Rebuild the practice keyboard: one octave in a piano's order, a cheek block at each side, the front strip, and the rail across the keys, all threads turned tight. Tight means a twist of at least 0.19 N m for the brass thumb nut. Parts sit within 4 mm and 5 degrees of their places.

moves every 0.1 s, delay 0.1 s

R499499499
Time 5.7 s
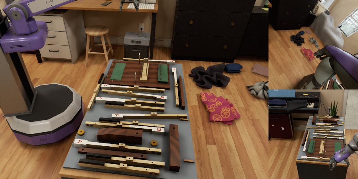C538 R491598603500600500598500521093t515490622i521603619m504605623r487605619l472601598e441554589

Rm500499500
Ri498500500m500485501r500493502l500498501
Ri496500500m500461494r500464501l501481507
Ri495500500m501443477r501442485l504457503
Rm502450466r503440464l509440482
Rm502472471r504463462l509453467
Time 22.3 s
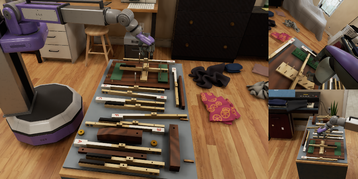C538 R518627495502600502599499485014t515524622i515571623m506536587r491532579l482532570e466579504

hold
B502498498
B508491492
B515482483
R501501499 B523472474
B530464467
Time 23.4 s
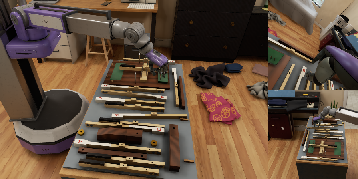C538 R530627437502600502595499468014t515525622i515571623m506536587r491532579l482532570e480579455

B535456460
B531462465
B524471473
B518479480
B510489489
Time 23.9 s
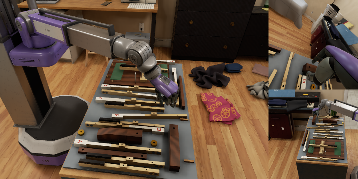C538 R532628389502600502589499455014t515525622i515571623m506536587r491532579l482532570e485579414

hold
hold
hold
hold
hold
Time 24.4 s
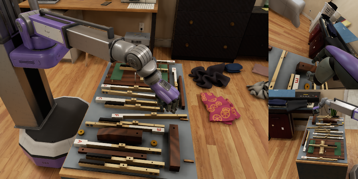C538 R531627383502600501589499453014t515525622i515571623m506536587r491532579l482532570e485579409

hold
R495500495500498500500
R490502488500496500500
R481504477500493500500
R473505469499491501500
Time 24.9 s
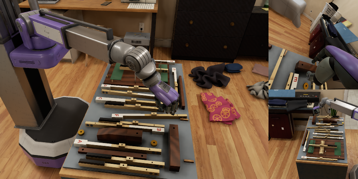C538 R530628381502600501590499456014t515525622i515571623m506536587r491532579l482532570e483579406

R464507462499488501500
R457509458500486501500
R454510458500486500500
R455511461499487500500
R463516470499490501500
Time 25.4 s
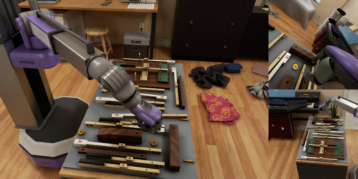C538 R511633361501600501597499476014t515525622i515571623m506536587r491532579l482532570e467583383

R471520478499492501500
R483522489
R491521495500498500500
R497517499
R500510500
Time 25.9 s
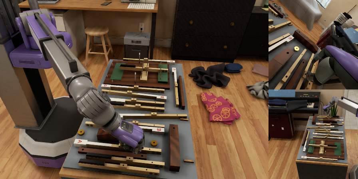C538 R498643351501600500599499489014t515525622i515571623m506536587r491532579l482532570e456592371

R500505501
hold
hold
hold
R495505498
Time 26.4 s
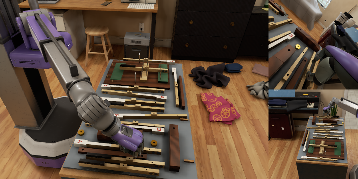C538 R498646350500600500599500489014t515525622i515571623m506536587r491532579l482532570e456595371

R490511495500501501500
R492512496
R497509499
R500508500
R500508500
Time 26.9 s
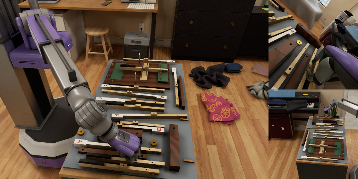C538 R495652349500600500599500488014t515525622i515571623m506536587r491532579l482532570e454599370

R499507500
R499504501
R500501501
hold
hold
hold
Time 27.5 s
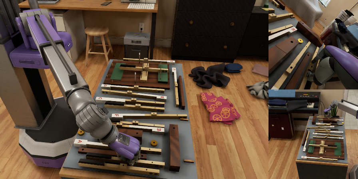C538 R495654349499600500599501488014t515525622i515571623m506536587r491532579l482532570e454602370

hold
Rt500501501i500496500
Rt501504500i501493499
Rt501504500i501493499
Rt500505500i499500500
Rt500505500i499503500
hold
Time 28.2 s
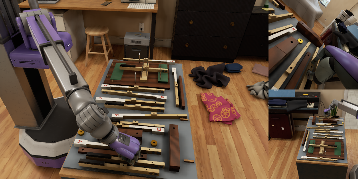C538 R495654349499600500599501488009t515528622i515567623m506536587r491532579l482532570e455602370

Rt501505498i501494499m500500499r500500499
Rt501513496i502484497m500499496r500499496l501499497
Rt502519493i503477495m500498496l501499496
Rt502520492m500498496r500499496l502499496
Rt502521492i503479494m500498496r500499496l502499496
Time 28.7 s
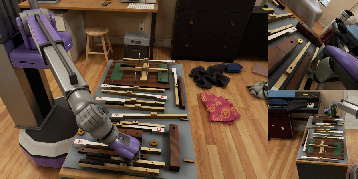C538 R495654349499600500599501488003t515531622i515565623m507535583r491531576l483531567e455602370

Rt502521492m500498496r500499496l501499496
Rm500499496r500499496l501499496
Rm500499496r500499496l501500496
Rm500499496r500499496
Rm500499496r500499496l500500498
Rm500499496r500499496l500500498
hold
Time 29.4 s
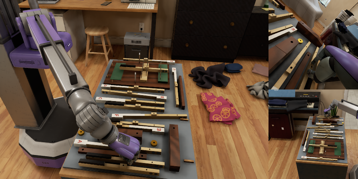C538 R495654349499600500599501488002t515531622i515565623m507532575r492529569l484530559e454602370

R500500501m500500497r500500496l500501499
hold
hold
R500496500m500500498r500500497
R500491500
R500482501
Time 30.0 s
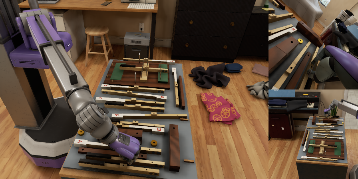C538 R495654349499600500599501488002t515531622i515565622m507532571r492528565l483531557e455601370

R499474501
R499467501
R500463501
R502464503
R505466508
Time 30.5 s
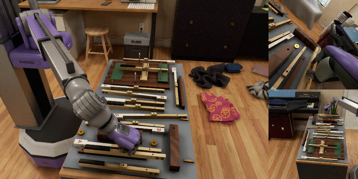C538 R495641349499600500599501488002t515531622i515565622m507532570r492528565l483531557e454590370

R511473517
R517480528500500501500t503522491
R524488540
R527495548500500502500
R529499555
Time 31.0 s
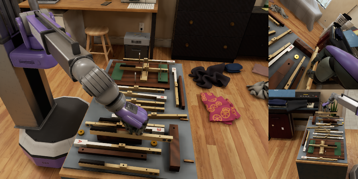C538 R502628360499600500599501488002t515532622i515565623m507532570r492528565l483531557e461579380

R528499557501500502500t503520492
R526498559
R523499559500500502500
R520499560
R518499561501500502500
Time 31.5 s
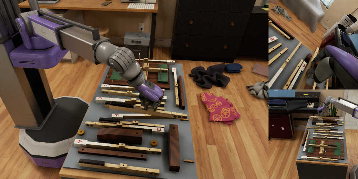C538 R516628390495600500599505488002t516532621i515565623m507532570r492528565l483531557e473578407

R516498562
R513499561501500502500
R509499562501500502500
R507499563501500502500
R504499563501500502500
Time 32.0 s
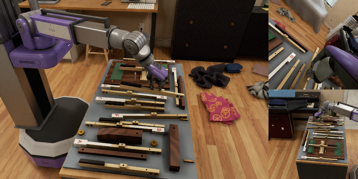C538 R524628422491600501599509487002t516532621i515565623m507532570r492528565l483531557e480578436

R501499564501499502500
R498499563501499502500
R495499562501500502500
R492499562501500502500
R490500560501500502500
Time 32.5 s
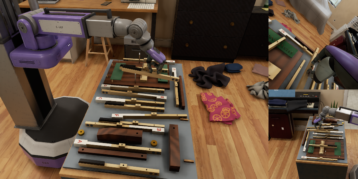C538 R524628455487599502598513488002t516532621i515565623m507532570r492528565l483531557e480577464

R489503553501500502500
R490507543500500502500
R492510529
R495512517501500501500
R497511507
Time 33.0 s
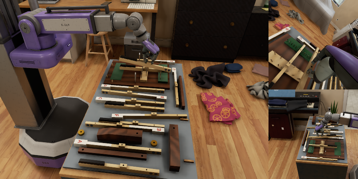C538 R520631481484599501598516488002t516532621i515565623m507532570r492528565l483531557e476579486

R499508502
hold
hold
R499499499
hold
hold
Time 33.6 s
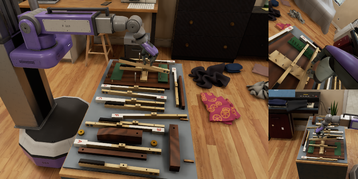C538 R519635483483599502598517488002t516532621i515565623m507532570r492528565l483531557e475582487

hold
R499499499
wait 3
R499500499501499499500
R497500498502498498500
R497502498503499498500t501520492
R498503498
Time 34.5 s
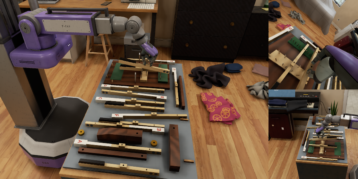C538 R519635482484599503598516489002t516532621i515565623m507532570r492528565l483531557e474583486

R499504499
R498504500500499499500
R498505500499499497500
R497505500499500495500
R496505500499500494500
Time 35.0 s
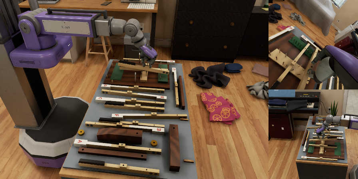C538 R518638482487599504599513490002t515532621i515565623m507532570r492528565l483531557e472585485

R496505500499500493500
R497504500499500493500
R497504500499500493500
R497505500500500495500
R498505500500500497500
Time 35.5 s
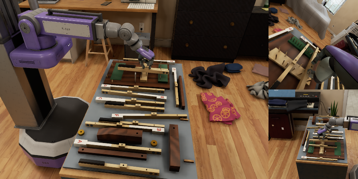C538 R517641482499600503599502490002t515532621i515565623m507532570r492528565l483531557e465590486

R499504500
R500505500
R500505500
R500505500
R500505499
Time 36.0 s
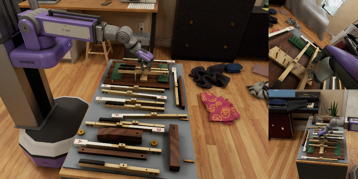C538 R517644482501600503599499490002t515532621i515565623m507532570r492528565l483531557e464593486

R500505499
R499504500
R499505500
R500504500
hold
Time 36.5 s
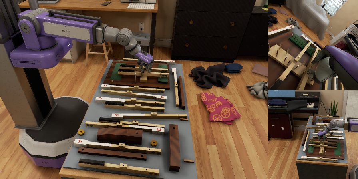C538 R517647482501600503599499490002t515532621i515565623m507532570r492528565l483531557e464595486

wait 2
Rt501510497i502489498r500500499l501500500
Rt500501500i500501500r500500499l500500499
Rt500499500r499500500l500500501
Rr499500500l500500501
Rt500499500i500501500r500500501
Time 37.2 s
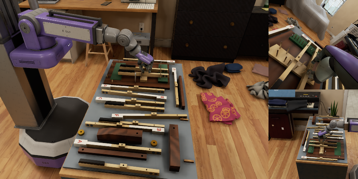C538 R517647482501600503599499490005t515530622i515567623m507532570r492528565l483531556e464596486

Rr501500500
Rt500497500i500503500
Ri500502500r500500499
Rt500497499i500501500
Rt500499500i500499500
Rt500498500m500500503r500500503l500500503
Ri500501500m500501507r500500505l500500505
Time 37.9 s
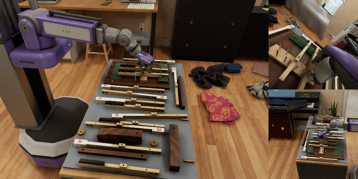C538 R517647482501600503599499490009t515526621i515569623m507532570r492528565l483531557e464596486

R499497499m500500509r499502508l500501510
R499493499m500503510r499502506l499501506
R500487499r499501503l500500503
R500480497m500502504r500501503l500501502
R503476489m499501503r500501503l500501502
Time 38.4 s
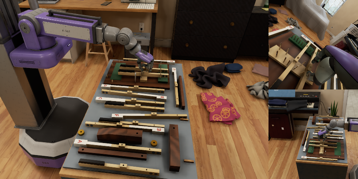C538 R517645482501600503600499490012t515525622i515570623m507534582r491530574l482531565e464593486

R506477478m499501503r500501503l500501502
R509482463500501500500m500501503l500500504
R511490449m500501502l500500504
R511495438l500500502
R510498433499500500500l500500501
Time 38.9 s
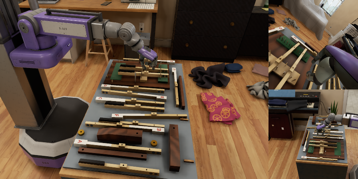C538 R520635467501600503599499489013t515525622i515570623m506536586r491531578l482532569e468586474

R506499432
R503500431499501500500
R499500431499501500500
R495500431
R491499430
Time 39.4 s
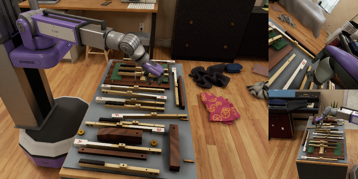C538 R524635432501600502599500489013t515525622i515570623m506536587r491531578l482532570e474585443

R488499432499501500500
R485499433
R482499433
R479499434
R476499435498501500500
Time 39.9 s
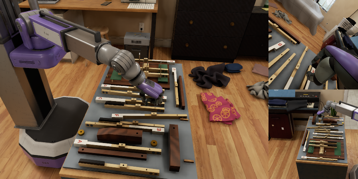C538 R517635395501600502599500488013t515525622i515570623m506536587r491531578l482532570e471585411

R472499436
R470499438
R468499439
R467500443
R468504449499501501500
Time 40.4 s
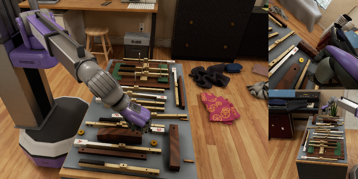C538 R503635361501600501599499488013t515525622i515570623m506536587r491531578l482532570e460585382

R473511460
R481516472
R490520485
R495520494
R498515499
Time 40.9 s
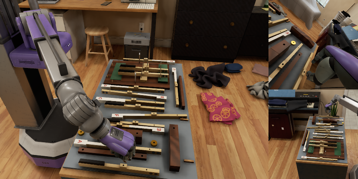C538 R491641342500600500599500487013t515525622i515570623m506536587r491531578l482532570e450591364

R499508501
hold
R500500501
hold
hold
hold
